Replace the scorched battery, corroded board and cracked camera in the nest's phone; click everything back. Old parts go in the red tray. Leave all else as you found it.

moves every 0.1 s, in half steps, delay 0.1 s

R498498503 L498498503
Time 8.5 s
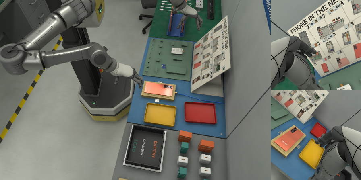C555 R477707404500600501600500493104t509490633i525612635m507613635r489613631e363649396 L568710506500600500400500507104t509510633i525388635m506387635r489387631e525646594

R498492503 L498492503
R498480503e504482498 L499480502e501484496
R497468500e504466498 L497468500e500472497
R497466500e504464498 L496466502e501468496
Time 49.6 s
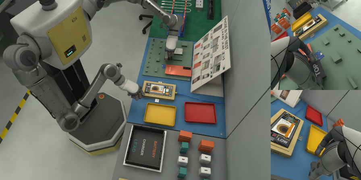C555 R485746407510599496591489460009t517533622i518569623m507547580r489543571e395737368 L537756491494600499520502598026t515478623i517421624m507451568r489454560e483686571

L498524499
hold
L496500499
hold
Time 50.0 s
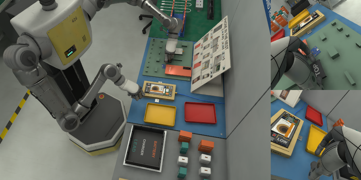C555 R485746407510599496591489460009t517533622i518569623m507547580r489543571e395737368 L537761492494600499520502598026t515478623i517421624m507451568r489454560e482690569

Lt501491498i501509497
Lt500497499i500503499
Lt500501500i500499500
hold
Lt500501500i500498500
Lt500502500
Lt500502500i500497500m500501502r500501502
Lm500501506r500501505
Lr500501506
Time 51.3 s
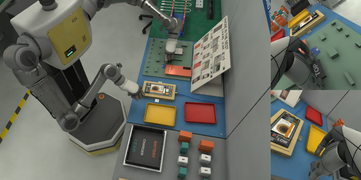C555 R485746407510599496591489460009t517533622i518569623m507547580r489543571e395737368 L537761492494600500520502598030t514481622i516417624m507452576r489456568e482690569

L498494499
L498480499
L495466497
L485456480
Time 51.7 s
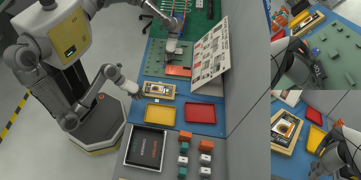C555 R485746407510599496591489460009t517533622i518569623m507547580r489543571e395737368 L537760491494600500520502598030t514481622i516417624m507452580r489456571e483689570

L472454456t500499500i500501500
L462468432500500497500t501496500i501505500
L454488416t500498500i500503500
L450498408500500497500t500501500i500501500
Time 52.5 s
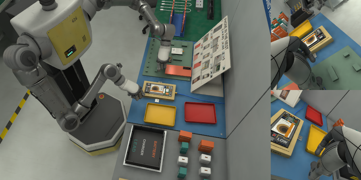C555 R485746407510599496591489460009t517533622i518569623m507547580r489543571e395737368 L521752463497600500520500598025t515478622i517422623m507452580r489456571e487696562

L448498410t500499500i499497501e509560435
L448498410500500497500i499495501r500500502
L448498410
L452498412500500497500
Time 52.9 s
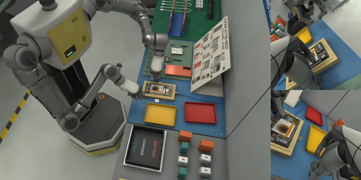C555 R485746407510599496591489460009t517533622i518569623m507547580r489543571e395737368 L511752443498600501520499598022t515476622i517423624m507453581r489457571e489708548

L455500422500500497500
L468514448
L484528474
L493528493498500499500
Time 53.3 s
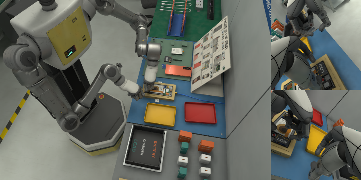C555 R485746407510599496591489460009t517533622i518569623m507547580r489543571e395737368 L502753427500600502520499598022t515476622i517422623m507453581r489456571e490717534

L497518500
L499508502
hold
hold
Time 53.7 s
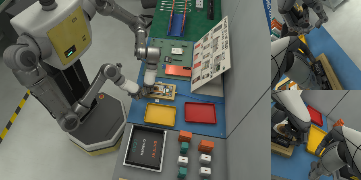C555 R485746407510599496591489460009t517533622i518569623m507547580r489543571e395737368 L502758426500600501520499598022t515476622i517422623m507453581r489456571e488719533

Lt500498500i500502500
Lt501495500i501505500
hold
Lt500498500i500501500
Lt500495499i500505498m500500498r500500498
Lm500500497r500500497
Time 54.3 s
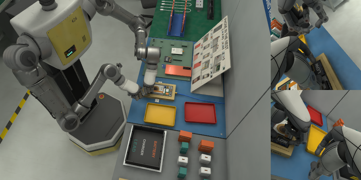C555 R485746407510599496591489460009t517533622i518569623m507547580r489543571e395737368 L502758426500600501520499598020t515475623i517424624m507453581r489456571e488719533

Lt501494499i501506499m500500496r500500497
Li501505499m500500497r500500497
Lm500500497r500499498
Lr500499498
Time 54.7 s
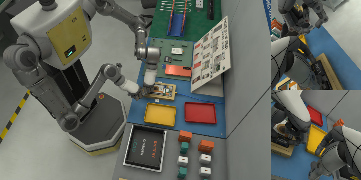C555 R485746407510599496591489460009t517533622i518569623m507547580r489543571e395737368 L502758426500600501520499598019t516475623i517425623m507453576r489456568e488719533

L497498498
hold
L498496499
hold
L497494500
L496492499t501493498m500499499
L497492498t501492498i501507498m500499498r500500499
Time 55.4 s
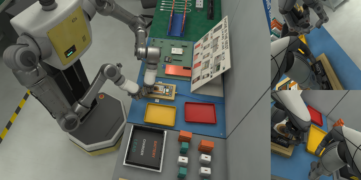C555 R485746407510599496591489460009t517533622i518569623m507547580r489543571e395737368 L502757426500600501520499598019t516474623i518425624m507453575r489455566e489719534

L497490498t501491498i501508498r500500498
L497488498t501490497i501509497m500500498
L497490500t501489497m500500498r500499498
L497492500t501488497i501511497m500500498r500499498
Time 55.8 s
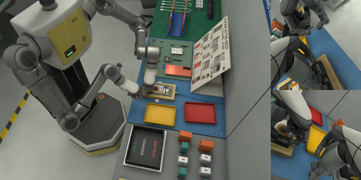C555 R485746407510599496591489460009t517533622i518569623m507547580r489543571e395737368 L502756426500600501520499598019t516474623i518425624m507452573r489455565e489718533

L498490499t502487496i502511496m500499498r500499498
L498490499t501486496i502512495m500499498r500499498
L497492500
L497496500t501487496i502513495m500500498r500500498
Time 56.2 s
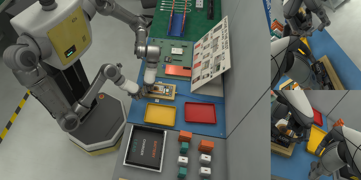C555 R485746407510599496591489460009t517533622i518569623m507547580r489543571e395737368 L502754426500600501520499598019t516474623i517424624m507452570r489454562e490718533

Lt501487496r500500499
Lt501487496
L497498500t502486496m500500499
L498490506t502487496e499500502
L502482518t502487496
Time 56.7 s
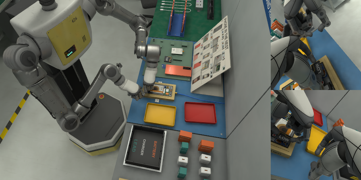C555 R485746407510599496591489460009t517533622i518569623m507547580r489543571e395737368 L502754426500600501520499598019t516474622i518424624m507452568r489454561e490717533

L508486545
L513494572
L514498591500502500500
L515500596
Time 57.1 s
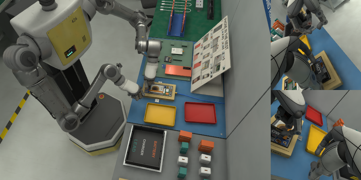C555 R485746407510599496591489460009t517533622i518569623m507547580r489543571e395737368 L504751436500600501520499598019t516474622i518424624m507452568r489454561e488713543

L517500598e474446582
L518500593
L515508579
L511520561
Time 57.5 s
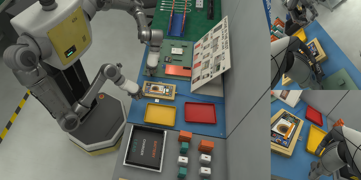C555 R485746407510599496591489460009t517533622i518569623m507547580r489543571e395737368 L508752457500600500521500598019t516474622i518424624m507452568r489454561e483701561

L505532535
L499538512
L497534500503500500500
L498520499
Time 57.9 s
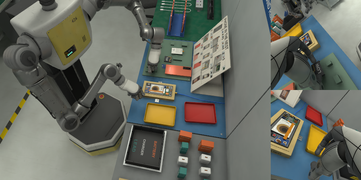C555 R485746407510599496591489460009t517533622i518569623m507547580r489543571e395737368 L509758466500600500521500598019t516474622i518424624m507452568r489454561e479697567

L498508499
hold
hold
Lt501490498i501510497
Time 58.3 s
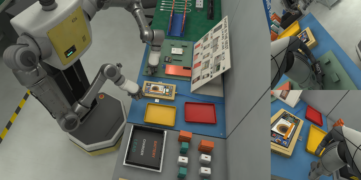C555 R485746407510599496591489460009t517533622i518569623m507547580r489543571e395737368 L510761465500600501521499598019t516474622i518425624m507452568r489454561e479699566

Lt500497499i500504499
Lt500501500i500499500
hold
L497498500t500501500i500498500
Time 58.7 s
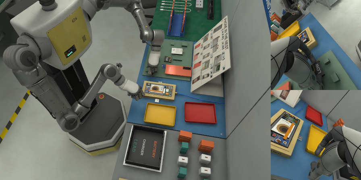C555 R485746407510599496591489460009t517533622i518569623m507547580r489543571e395737368 L509761465500600501521499598020t516474622i517425624m507452568r489454561e479699566

Lt500502500i500498500
Lt500503500i500497500
Lm500501505r500502504
Lm500502508r500501506
Li499500500m500502508r500501506
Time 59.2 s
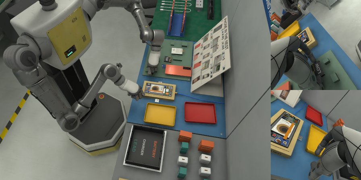C555 R485746407510599496591489460009t517533622i518569623m507547580r489543571e395737368 L509761466500600501521499598024t515477622i517421624m507452569r489454561e479699566

Lm500500507r500501506
Lr500501505
Lm500499503
L498496499
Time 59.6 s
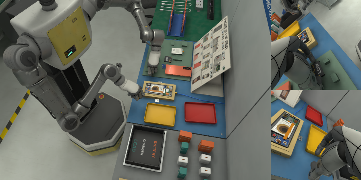C555 R485746407510599496591489460009t517533622i518569623m507547580r489543571e395737368 L509761466500600501521499598024t515477622i517421624m507453578r489456569e479699566

L498484499
L500468497
L504456481498500499500
L512454462t500498500i500502500m500500501
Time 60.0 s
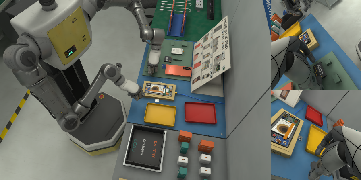C555 R485746407510599496591489460009t517533622i518569623m507547580r489543571e395737368 L510758465500600501521499598024t515478622i517421624m507453579r489456571e480697566

L522468437499500502500t500499500i500501500
L530488419t500496499i500504499m500500499e543542428
L533498411497500500500t500499500i500502500m499500500
L532498410496500499500
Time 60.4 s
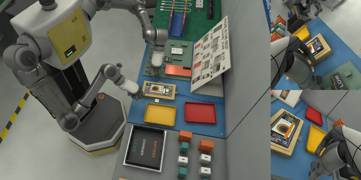C555 R485746407510599496591489460009t517533622i518569623m507547580r489543571e395737368 L515752453500600500521500598022t515476622i517423624m507453580r489456571e488701556

L533496411t500496499i500504499m500500499r500500499
L532496413496498499500t500499500i500501500m500500501r500501500
L529500417t500498500i500502500m500500501
L526504428i500499501m500500501
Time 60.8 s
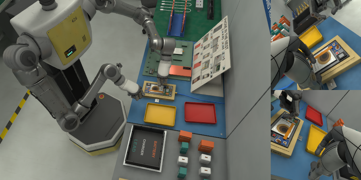C555 R485746407510599496591489460009t517533622i518569623m507547580r489543571e395737368 L522752433499600498520502598017t516473622i517426623m507453579r489456570e497708538

L517516455498500499500
L504528483
L498526499
L497516500
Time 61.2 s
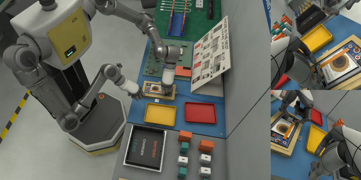C555 R485747407510599496591489460009t517533622i518569623m507547580r489543571e395737368 L527755422499600497521503598017t516473622i517425624m507453580r489457571e500711528

L497508500
hold
hold
Lt500499500i500502499
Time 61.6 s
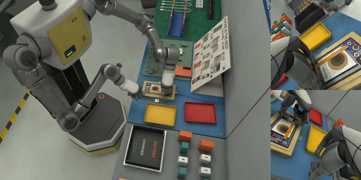C555 R485746407510599496591489460009t517533622i518569623m507547580r489543571e395737368 L527758423499600497520503598017t516473622i517425624m507453580r489457571e499712527

Lt501496500i501506499
hold
Lt501496500i500502500
Lt500497499i500502499
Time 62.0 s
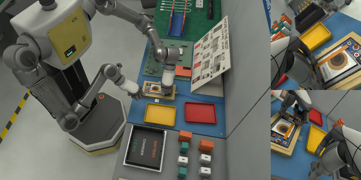C555 R485746407510599496591489460009t517533622i518569623m507547580r489543571e395737368 L527758423499600497520503598015t516472622i518428624m507453580r489457571e499712528

Lt500495499i500505498m500500497r500499498
Lr500500497
Lt500495499m500500496r500500497
Lt500495499m500500497r500500497
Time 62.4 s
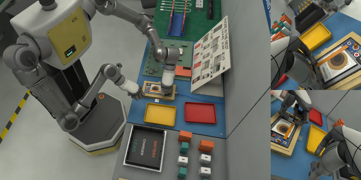C555 R485746407510599496591489460009t517533622i518569623m507547580r489543571e395737368 L527758423499600497520503598015t516472622i518428623m507453578r489457569e499712528

Lt500495499m500500497
Lt500495499m500500497r500499498
L498498499
hold
L497496500
L497494500
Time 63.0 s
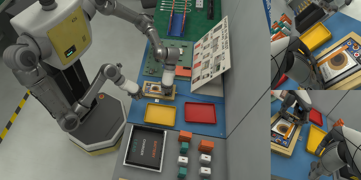C555 R485746407510599496591489460009t517533622i518569623m507547580r489543571e395737368 L527758423499600497520503598015t516472622i518428623m507453573r489456566e499712527

hold
L497492498t500494498i501507498m500500499r500499498
L497490498t500493498m500499498
L498488499t500491498i501508497r500499497
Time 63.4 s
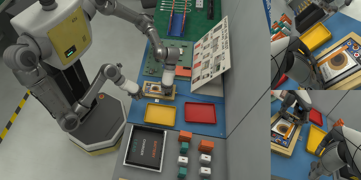C555 R485746407510599496591489460009t517533622i518569623m507547580r489543571e395737368 L527757423499600497520503598015t516471622i518428624m507453573r489455565e499712528

L497490500t501490498i502509497m500499497
L497492500
L497490500t501490497m500500498r500499498
L498488499
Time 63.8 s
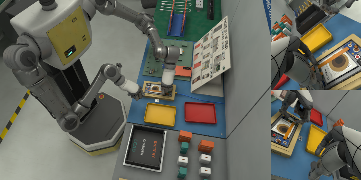C555 R485746407510599496591489460009t517533622i518569623m507547580r489543571e395737368 L527755423499600497520503598015t516471623i518428624m507452570r489454562e500711528

hold
hold
hold
L495488507
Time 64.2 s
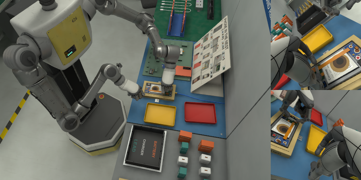C555 R485746407510599496591489460009t517533622i518569623m507547580r489543571e395737368 L527754422499600497520503598015t516471622i518428624m507452569r489454561e500710528

L495480518
L494484547
L491494575500498500500t501491497i501510496m500499499
L489498592e466482579
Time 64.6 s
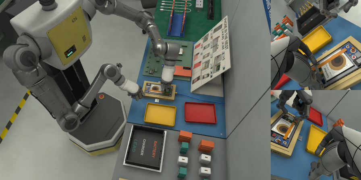C555 R485746407510599496591489460009t517533622i518569623m507547580r489543571e395737368 L526752428499600497520503598015t516471622i518428624m507452569r489454561e500708533

L487498598
L487498598500500500500
L489502595
L491512579502498501500
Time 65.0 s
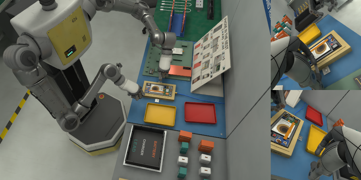C555 R485746407510599496591489460009t517533622i518569623m507547580r489543571e395737368 L524751449500600496519504598015t516471622i518428624m507451568r489454561e491702552

L493522559
L495534531
L498542510
L497534500
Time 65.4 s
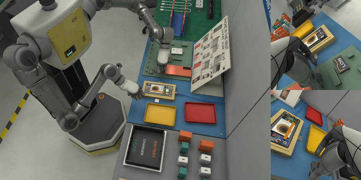C555 R485746407510599496591489460009t517533622i518569623m507547580r489543571e395737368 L523756462499600496518504598015t516471622i518428624m507451568r489454561e485698561

L496520499
hold
L497500500
hold
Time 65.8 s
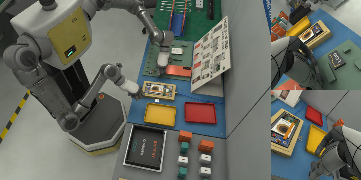C555 R485746407510599496591489460009t517533622i518569623m507547580r489543571e395737368 L523762462499600497518504598015t516471622i518428624m507451568r489454561e484700561

Lt501493498i501507497
Lt500498499i500503499
Lt500501500i500499500
hold
Lt500501500i500498500
